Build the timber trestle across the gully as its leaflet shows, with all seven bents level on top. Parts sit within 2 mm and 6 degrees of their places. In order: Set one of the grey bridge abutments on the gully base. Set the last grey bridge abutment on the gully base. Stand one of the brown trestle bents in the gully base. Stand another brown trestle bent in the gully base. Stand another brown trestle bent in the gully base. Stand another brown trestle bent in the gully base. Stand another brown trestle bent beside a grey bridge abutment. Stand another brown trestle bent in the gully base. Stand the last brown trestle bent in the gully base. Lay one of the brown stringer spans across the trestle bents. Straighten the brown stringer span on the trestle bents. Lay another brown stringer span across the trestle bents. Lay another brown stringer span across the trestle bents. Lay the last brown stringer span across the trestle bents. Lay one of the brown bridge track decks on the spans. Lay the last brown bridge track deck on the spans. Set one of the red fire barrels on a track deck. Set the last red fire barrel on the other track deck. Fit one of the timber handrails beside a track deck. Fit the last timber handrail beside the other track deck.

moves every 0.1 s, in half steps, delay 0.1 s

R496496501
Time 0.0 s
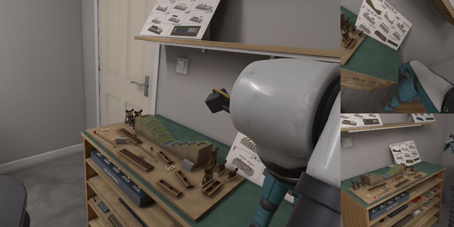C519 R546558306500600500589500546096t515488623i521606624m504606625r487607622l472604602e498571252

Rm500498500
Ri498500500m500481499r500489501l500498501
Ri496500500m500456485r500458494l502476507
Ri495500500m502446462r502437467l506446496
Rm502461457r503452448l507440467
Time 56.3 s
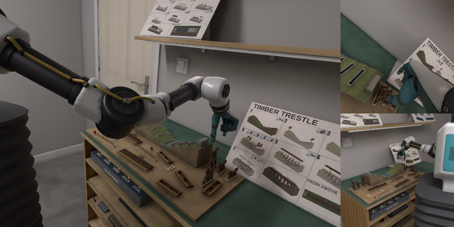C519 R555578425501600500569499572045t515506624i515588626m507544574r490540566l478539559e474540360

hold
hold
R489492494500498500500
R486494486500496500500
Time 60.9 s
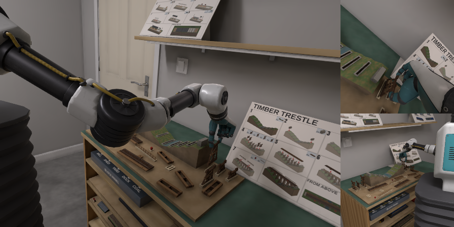C519 R552583421500600500567500574032t515514624i516579626m506544566r490540558l479540553e475539350

R498496500r500501498
hold
Rm500501499r499501499l500501499
R496486501
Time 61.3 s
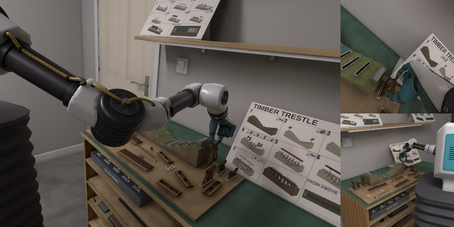C519 R552582421500600500567500575032t515514624i516579626m506544564r490541556l478541552e475538350

R496470499
R496446501i500485498r500501499
R496424501
R487410510
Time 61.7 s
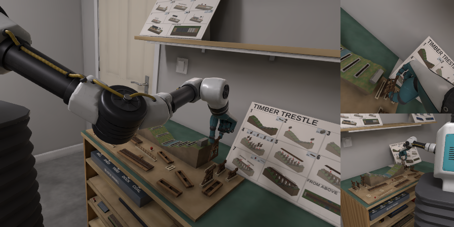C519 R552576421500600500567500575033t515514624i515579625m506545563r490542556l478541551e476536349

R471408523
R450426544500502500500
R435450563500506500500
R425480575500506500500
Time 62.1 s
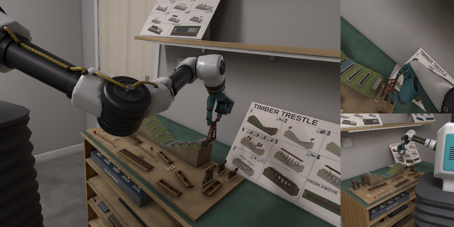C519 R546561427500600500567500574033t515514624i514579625m506545563r490542556l478542551e478531349

R420500580500506500500
R420518580500506500500
R422530580500506500500
R427540575500504500500
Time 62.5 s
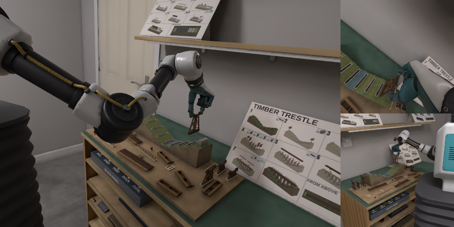C519 R531562442500600500571500571033t515514624i514579625m506545563r490542556l478542551e472543361

R430550570500504500500
R442558556500504500500
R457564537
R477558520
